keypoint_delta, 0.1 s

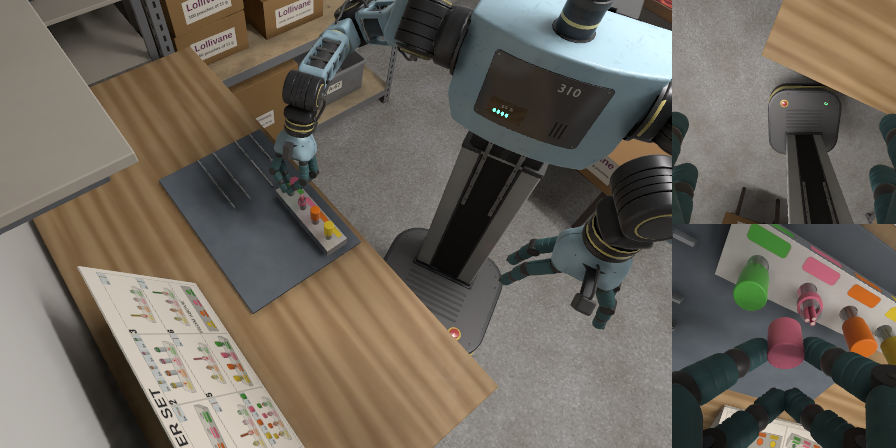R -67 839 624, -13 94 -32, 92 0 -39, 16, tips 18 -15 130, 19 17 131, -19 5 130, -19 -5 130. L 333 594 271, 0 100 0, -88 0 47, 112, tips 19 66 131, 19 -66 131, -19 -66 131, -19 66 131. Base. Camera 965, 3 85 53, 100 -4 0

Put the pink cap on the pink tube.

R500502500514500496487500508t500512495i500479491m500484491r500516491 L500500500 B500500500
